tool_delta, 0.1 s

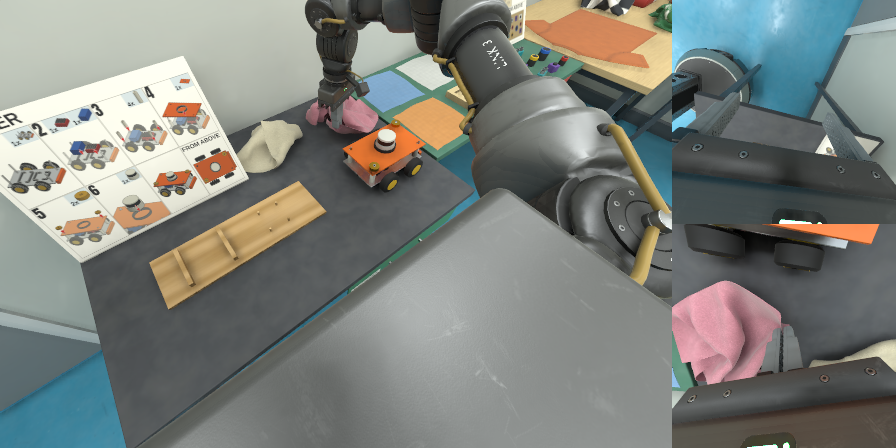R 3 475 648, 0 100 0, -52 0 -85, 2. L -558 364 21, 0 100 0, -65 0 76, 110. Base. Head -36 58. Camera 1325, 0 84 54, 100 0 0

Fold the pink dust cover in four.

R499499492499499498498 L500500500 B500500500
